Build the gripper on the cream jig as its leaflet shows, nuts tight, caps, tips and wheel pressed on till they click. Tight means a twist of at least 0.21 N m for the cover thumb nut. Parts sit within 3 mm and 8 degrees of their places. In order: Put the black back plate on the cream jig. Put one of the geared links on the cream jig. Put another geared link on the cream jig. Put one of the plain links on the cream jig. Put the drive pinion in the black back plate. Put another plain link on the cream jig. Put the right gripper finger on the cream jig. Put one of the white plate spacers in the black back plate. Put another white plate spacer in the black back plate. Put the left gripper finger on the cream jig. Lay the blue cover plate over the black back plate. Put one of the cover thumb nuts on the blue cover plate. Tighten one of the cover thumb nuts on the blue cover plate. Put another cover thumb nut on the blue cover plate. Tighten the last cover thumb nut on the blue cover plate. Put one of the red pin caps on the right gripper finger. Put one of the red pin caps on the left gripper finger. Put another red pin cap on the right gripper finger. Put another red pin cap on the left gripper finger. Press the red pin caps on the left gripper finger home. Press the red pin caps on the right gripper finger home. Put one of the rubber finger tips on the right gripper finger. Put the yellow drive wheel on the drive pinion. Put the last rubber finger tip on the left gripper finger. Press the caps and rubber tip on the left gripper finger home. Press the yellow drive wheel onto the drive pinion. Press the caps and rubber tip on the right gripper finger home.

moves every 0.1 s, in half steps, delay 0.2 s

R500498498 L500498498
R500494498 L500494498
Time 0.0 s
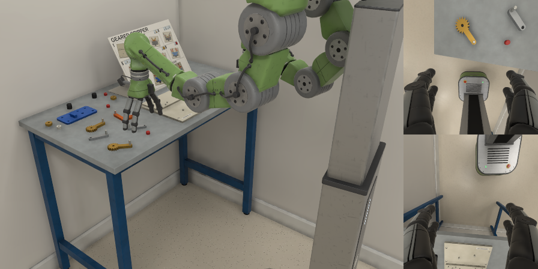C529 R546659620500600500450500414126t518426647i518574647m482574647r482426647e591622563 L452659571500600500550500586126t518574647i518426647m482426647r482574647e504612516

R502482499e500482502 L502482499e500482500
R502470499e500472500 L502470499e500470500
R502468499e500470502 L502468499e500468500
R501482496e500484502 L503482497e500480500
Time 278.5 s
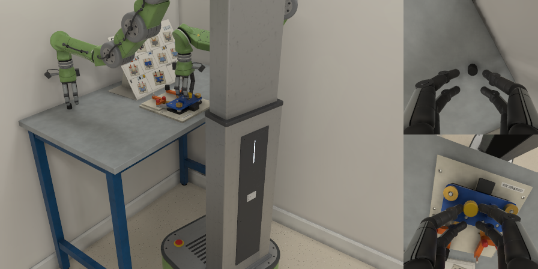C529 R484677668500600499466499406024t518481647i518520647m482516645r482485646e559618652 L362683667501600500472500596041t519529647i518472646m482472646r482528646e425617623

hold
hold
R502500499t500502500i500497499 L503512503500500502500t500494500i500505500m500505500r500495500
R502502499t500499500i500499500 L503526505500502502500t500488500i500511500m500510500r500489500
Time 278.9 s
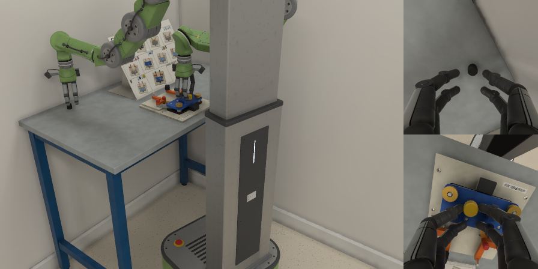C529 R484679669500600499466499406024t518480647i518521647m482516645r482485646e559618652 L362683667501600500472500596041t519529647i518472646m482472646r482528646e425617623

Ri500501500m500501500r500499500 L503528505t500488500i500512500m500511500r500489500
Rt500499500i500502500m500502500r500498500 L501518502500502502500t500494500i500505500m500506500r500495500
R502498499t500498500i500503500m500503500r500497500 L502510500t500497500i500505500m500504500r500496500
R502494499t500497500i500503500m500504500r500496500 Lt500497499i500504499r500498499
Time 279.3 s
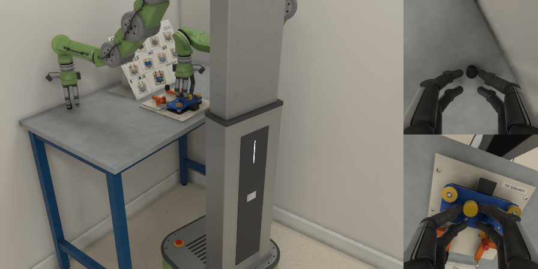C529 R484679669500600499466499406026t518479647i518521647m482516645r482485645e559618652 L362687667500600500473500596022t519518647i518480647m482480646r482519646e425617624

R502480499t500495500i500504500m500507501r500492501 Lt500496499i500505499m500503499r500496499
R501470502502500500500m500507501 Lt500496498i500506498m500503499r500496499
R502472517502502500500r500494501 L502498499
R504480536500508500500 Lt500496499
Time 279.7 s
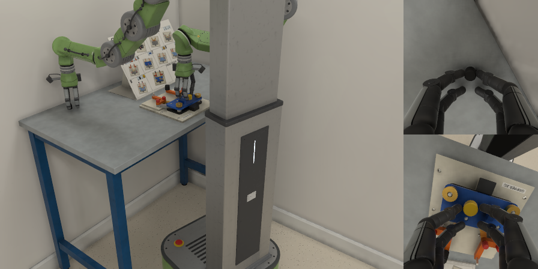C529 R484678668500600500466499406033t518476647i518525647m482521646r482480646e560618652 L362689668500600500474500597018t519516647i518482647m482483646r482516646e425617624

R509486566500520500500
R510490593500532500500m500501500
R514492612500542500500 L502496500
R518494624500546500500 L502492500
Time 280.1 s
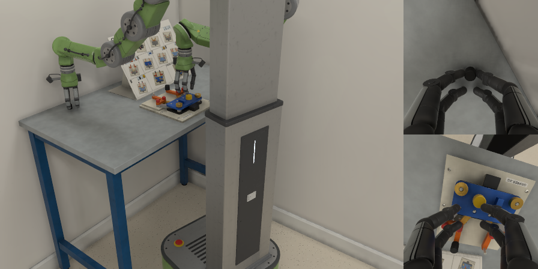C529 R484673676499600500460500408037t518474647i518526647m482526646r482474647e558617651 L362689667500600500474500597017t519516647i518482647m482485645r482513645e425617624

R523494627502550499500 L502488499
R531494627502552499500 L502482499
R543494621502552499500 L502472499
R553494614502550499500 L502464500
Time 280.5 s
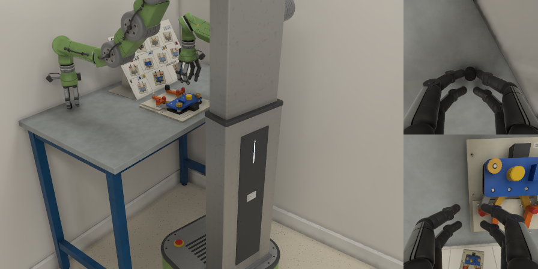C529 R488672700499600499433499426037t518474647i518526647m482526646r482474647e549617654 L362687668500600500474500596017t519516647i518482647m482486645r482513645e426617624

R564494600502546499500 L502468499
R570494585502538500500e491494529 L502476499
R564496561502528500500e497492520 L502484499e495498503
R549498536502518499500
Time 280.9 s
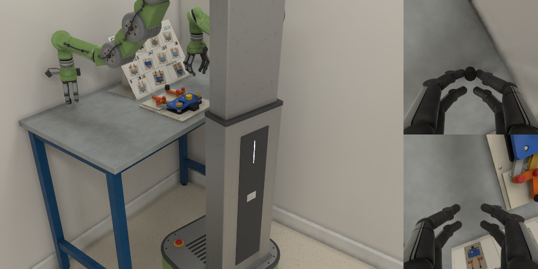C529 R498671724499600499412499453037t518474647i518526647m482526646r482474647e543617661 L362682668499600500474500597017t519516647i518482647m482486645r482513645e426617624

R527500515502510499500
R509496504
hold
hold
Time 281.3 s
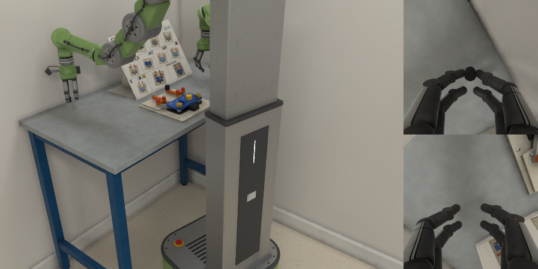C529 R508671733499600500406499466037t518474647i518526647m482526646r482474647e543616664 L362680668500600500474500597017t519516647i518482647m482486645r482513645e426618624

hold
hold
hold
L504498499
hold
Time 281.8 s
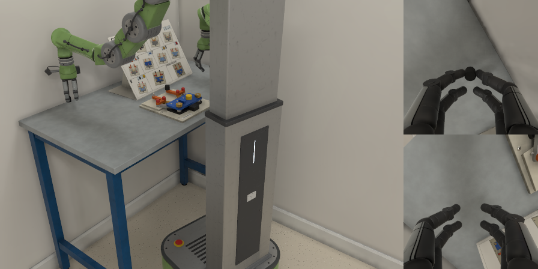C529 R508671733499600500406499467037t518474647i518526647m482526646r482474647e543617664 L362680668500600500474500597017t519516647i518482647m482486645r482513645e426617624

hold
hold
L510478500
L526460502
L563458505
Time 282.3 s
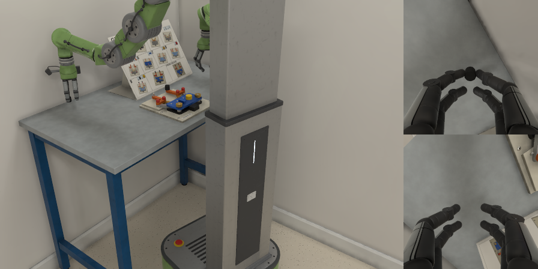C529 R508671733499600500406499467037t518474647i518526647m482526646r482474647e543617664 L362680668500600500474500597017t519516647i518482647m482486645r482513645e426618624

L601468508499500498500
R502498499500500500500 L629482511
L640492515
L644500516497500497500
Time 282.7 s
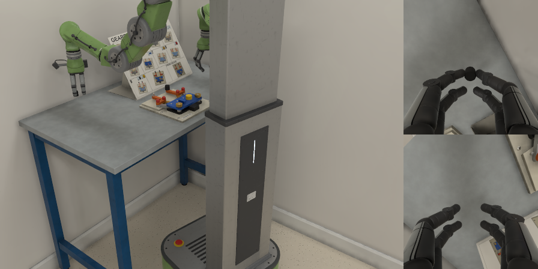C529 R508671733499600500406499467037t518474647i518526647m482526646r482474647e543617664 L373673669499600500474500597017t519516647i518482647m482486645r482513645e434622622

L642500518
L640500517499500496500
R500500498 L642500518499500496500
L641500520
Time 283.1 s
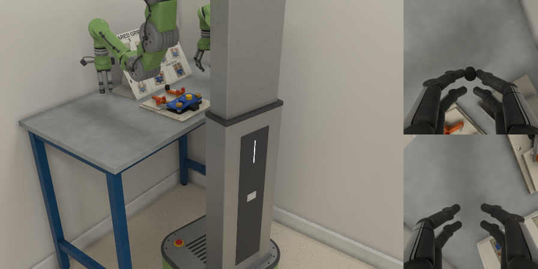C529 R508670733499600500406500467037t518474647i518526647m482526646r482474647e543616664 L402672672500600499474501596017t519516647i518482647m482486645r482513645e451629616

L639502521499500496500
L635502522
L624504522499500496500
L599506518
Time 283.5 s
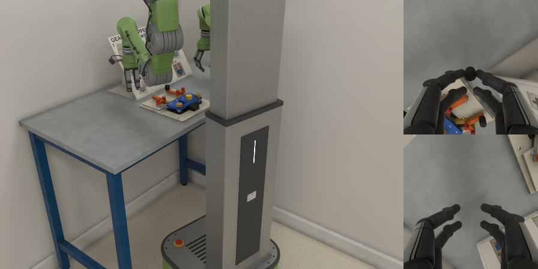C529 R508671733499600500406500467037t518474647i518526647m482526646r482474647e543616664 L431672676501600499474502596017t519516647i518482647m482486645r482513645e462632610

L567508512
L534506504
L512502501
R500498498
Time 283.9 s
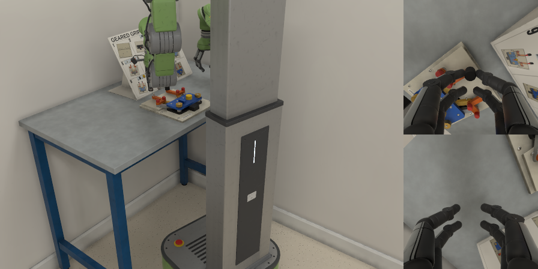C529 R508671733499600500406499467037t518474647i518526647m482526646r482474647e543616664 L451673679502600498474503596017t519516647i518482647m482486645r482513645e467633609

hold
hold
hold
hold
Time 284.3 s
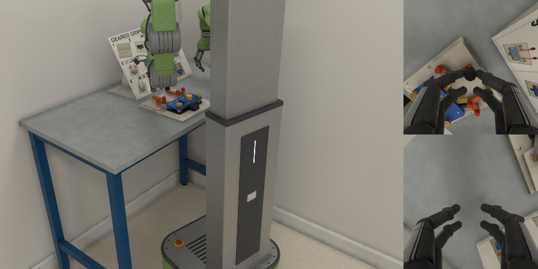C529 R508671733499600500406499467037t518474647i518526647m482526646r482474647e543616664 L452673680503600498474503596017t519516647i518482647m482486645r482513645e467633609

L500500498
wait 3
L501502494
L500506492
L500510492
L501510496
L500508498
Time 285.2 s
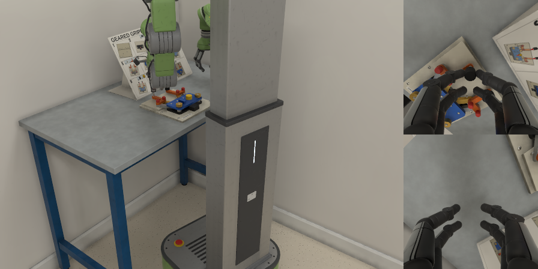C529 R508671733499600500406499467037t518474647i518526647m482526646r482474647e543616664 L452674679503600498474503596017t519516647i518482647m482486645r482513645e467633608

L500508498
L500514498
L502520499
L500516498
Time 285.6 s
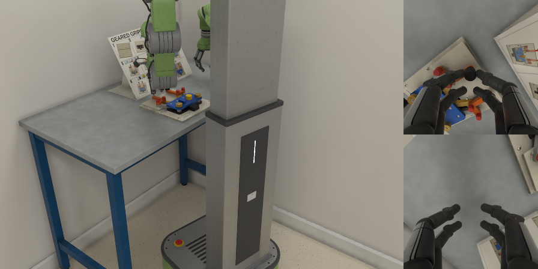C529 R508671733499600500406499467037t518474647i518526647m482526646r482474647e543616664 L452676679503600498474503596017t519516647i518482647m482486645r482513645e467634608

hold
hold
hold
L501500496t500498499i500503499
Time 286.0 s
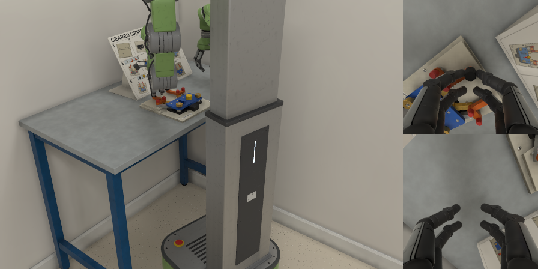C529 R508671733499600500406499467037t518474647i518526647m482526646r482474647e543616664 L452679679503600498474503596017t519516647i518482647m482486645r482513645e467634607

Lt500499500i500501500
Lt500501500i500499500m500499500r500501500
Lt500502500i500498500m500498500r500502500
L500498498t500502500i500497500m500497500r500503500
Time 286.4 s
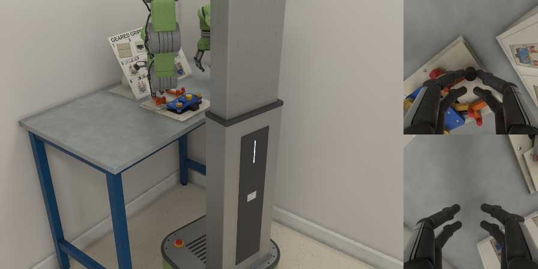C529 R508671733499600500406499467037t518474647i518526647m482526646r482474647e543616664 L452679679503600498474503596018t519517647i518482647m482486645r482513645e467635607

L500494498t500503500i500497500m500496500r500504500
L500482498t500508500i500492500m500491501r500510501
L500470498500498500500t500513499i500487500m500485501r500515501
L500470492500494500500i500490500m500488501r500514501
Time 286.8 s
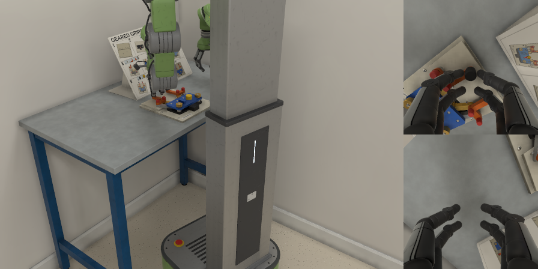C529 R508671733499600500406499467037t518474647i518526647m482526646r482474647e543616664 L452679679503600498474503596024t519519647i518479647m482483645r482515645e467634607

L500476484501486502500
L500484475507464506500m500497500
L499490469511444507500
L500494465512434509500
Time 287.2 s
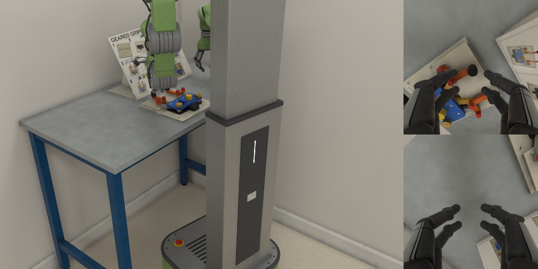C529 R508671733499600500406499467037t518474647i518526647m482526646r482474647e543616664 L452673678502600499469502595047t519532646i518468647m482470647r482530646e467634606

L500494465510434511500
L501496471506448510500
L501496480504466507500
L499498487501482502500
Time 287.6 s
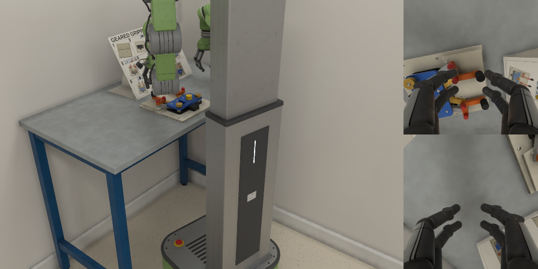C529 R508671733499600500406499467037t518474647i518526647m482526646r482474647e543616664 L452672671495600506432492573048t519532646i518468647m482468647r482532647e470636597

hold
hold
hold
L502510499
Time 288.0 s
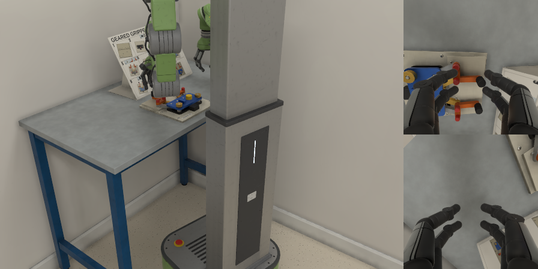C529 R508671733499600500406499467037t518474647i518526647m482526646r482474647e543616664 L452671669491599507421489561048t519532646i518468647m482468647r482532647e470636593

L504520499502502500500
L502520499
L500512498
L500514498
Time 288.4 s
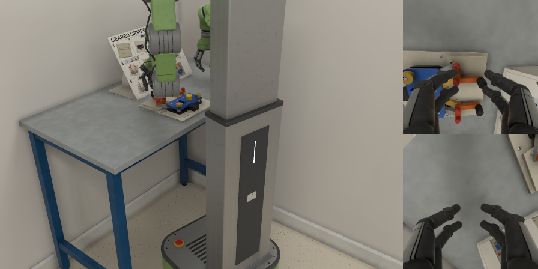C529 R508671733499600500406499467037t518474647i518526647m482526646r482474647e543616664 L452674669491599507422489561048t519532646i518468647m482468647r482532647e470636593

L500518498
L500520498499500498500
L501524496497500497500
L501530496495500495500m500499501
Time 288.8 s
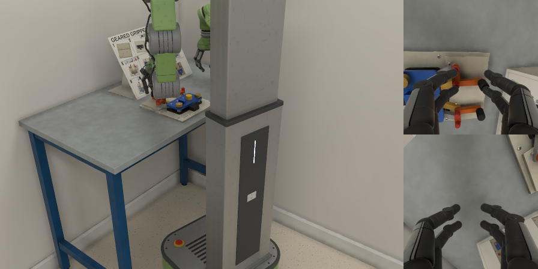C529 R508671733499600500406499467037t518474647i518526647m482526646r482474647e543616664 L452676669491599507422488561048t519532646i518468646m482468646r482532646e470636592

L500534498492500492500m500498501
L499536498490500489500r500497501
L499534496492500490500i500497503m500496502
L501534494493500494500i500496503m500495502r500495501
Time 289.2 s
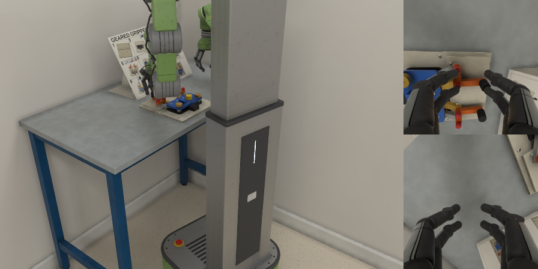C529 R509670732499600500406499467037t518474647i518526647m482526646r482474647e543616664 L452677669495600505422493562046t519532646i518470645m482471645r482535646e470636594

Li500496504m500495503r500494502
Lm500494503
Li500495504r500494502
Lm500493502r500493501
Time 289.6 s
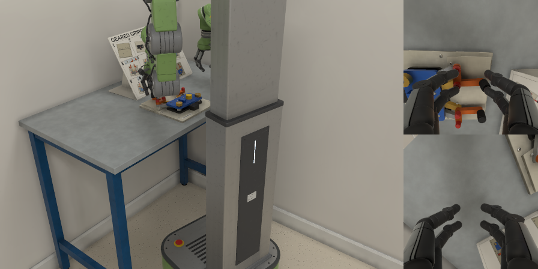C529 R508670732499600500406499467037t518474647i518526647m482526646r482474647e543617664 L452677669498600503422497562046t519532646i518470645m482470645r482535645e469636596

L503532495501500504500m500493502r500493501
L503530495507500512500i500494503
L504528493510500517500i500494504m500493502r500493502
L504526493510500517500
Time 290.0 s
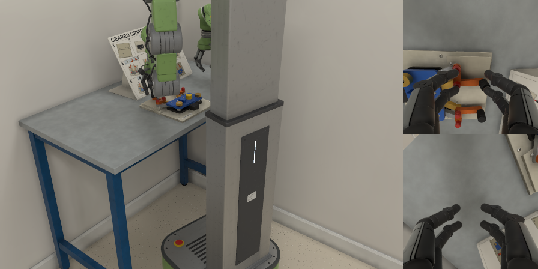C529 R508670732499600500406499467037t518474647i518526647m482526646r482474647e543617664 L452677669497600503422496562047t519532646i518469646m482469646r482534646e470636596

L501518496
L499508498m500493502r500494499
L496496499499500498500m500492502
L498486500497500495500r500498499
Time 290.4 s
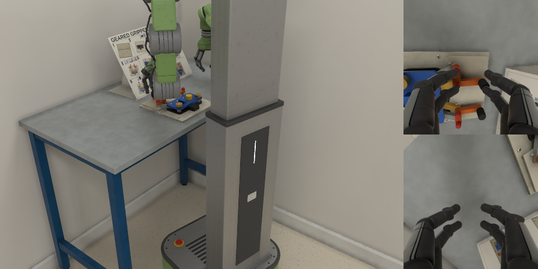C529 R509670732499600500406499467037t518474647i518526647m482526646r482474647e543617664 L452676669488599509423485561047t519532646i518469646m482469646r482531648e471637591

L500476498i500495501m500497500r500503499
L507472498500498498500i500501499m500504499r500505499
L534482502499496498500i500504497m500505498
L567496512495494495500m500505499r500503500
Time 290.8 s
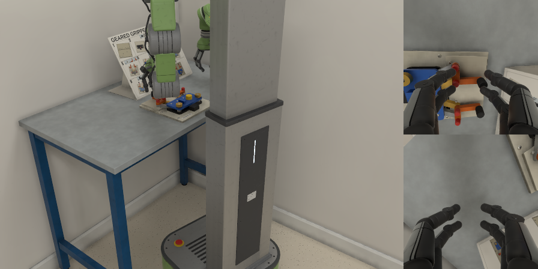C529 R508671733500600500406499467037t518474647i518526647m482526646r482474647e543617664 L452674669491599507422488562052t519532646i518464649m482462648r482527647e470636592

L604504523494492490500
L625506528493488488500m500501500
L618504524493488488500
L592502518494492490500
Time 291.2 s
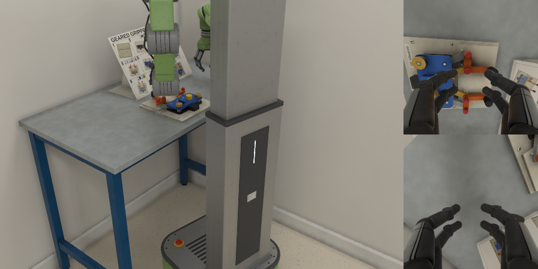C529 R508670733499600500406500467037t518474647i518526647m482526646r482474647e543616664 L464672671494600504419492559048t519532646i518468647m482468647r482532647e470636596

L553508509
L520512501501498496500
L501512496
L497506497
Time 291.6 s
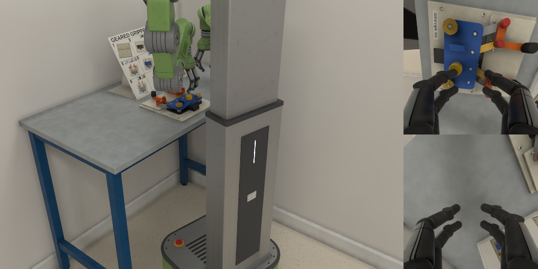C529 R508671733499600500406499467037t518474647i518526647m482526646r482474647e543616664 L484673675499600500416499554048t519532646i518468647m482468647r482532647e472635603

L498508500
L500512500
L500516498
L501520496
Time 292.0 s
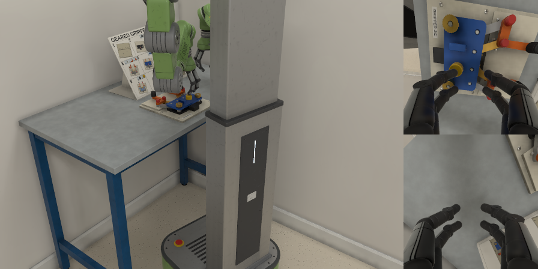C529 R508671733499600500406499467037t518474647i518526647m482526646r482474647e543616664 L484675675500600500415500553048t519532646i518468646m482468647r482532647e472636603

L499518498i500500502
hold
Li500498504
Li500497505
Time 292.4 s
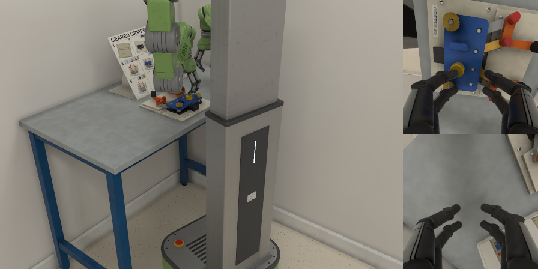C529 R508670732499600500406499467037t518474647i518526647m482526646r482474647e543616664 L485676675501600500416501554046t519532646i518470644m482468647r482532647e472636603

L496512499
L497504497i500497505
L497494497
L497486497i500496504
